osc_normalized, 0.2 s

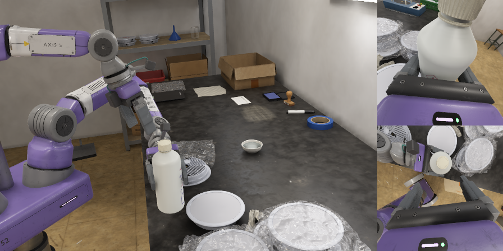R 394 204 341, 19 18 -96, 94 -32 12, 94. L 443 235 166, 71 -64 -30, -66 -75 1, 80. Camera 1027 -397 699, -57 72 -40, 80 59 -8

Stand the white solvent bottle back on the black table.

[-0.074, -0.079, 0.055, 0.107, -0.098, 0.000, -1.00, 0.177, 0.202, 0.084, 0.017, 0.009, 0.180, -0.56]
